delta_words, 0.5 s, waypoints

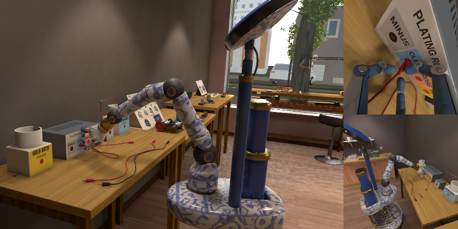R -426 463 1365, -66 70 28, 0 -36 93, 22, tips 0 -20 133, 16 9 132, -17 10 132. Base. Camera 1374, 1 20 98, 100 -4 0

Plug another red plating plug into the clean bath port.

R right 8 up 10 near 2 cw 2 open 2t500499500i501501500m498501500 B500500500
